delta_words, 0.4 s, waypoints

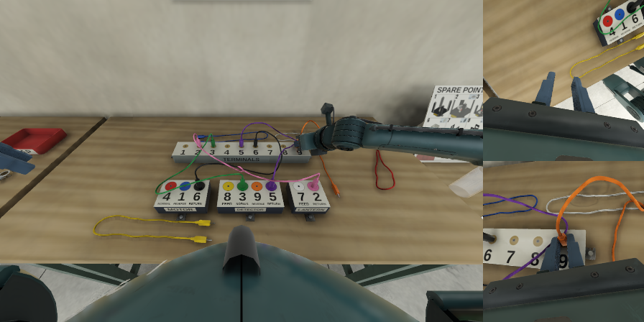R 210 369 449, -18 70 69, 97 1 24, 14. L -419 221 212, 22 94 25, 75 0 -66, 30. Base. Head 0 46. Camera 431, 0 72 70, 100 0 0

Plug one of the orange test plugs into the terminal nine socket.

R up 1 away 1 tipaway 0 open 16 L up 1 B500500500 E501500
